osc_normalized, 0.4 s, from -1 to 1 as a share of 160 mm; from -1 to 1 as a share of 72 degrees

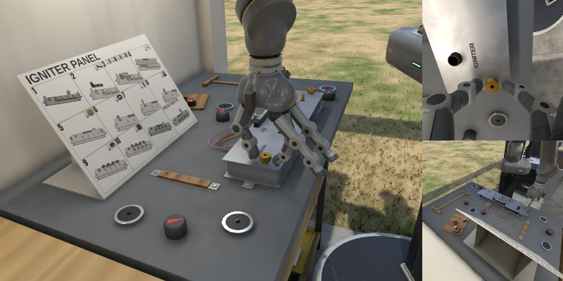R 480 174 73, 0 -1 -100, -83 56 0, 31, tips 0 -28 176, 30 125 157, 0 26 178, -30 125 157. Base. Camera 538 795 428, 8 -89 -46, -100 -5 -8

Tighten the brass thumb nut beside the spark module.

[0.002, -0.001, 0.001, 0.004, 0.001, 0.647, 0.59, 0.000, 0.000, 0.000, 0.000, 0.000, 0.000, 0.000, 0.000, 0.000, 0.000, 0.000, 0.000, 0.000, 0.000, 0.000]
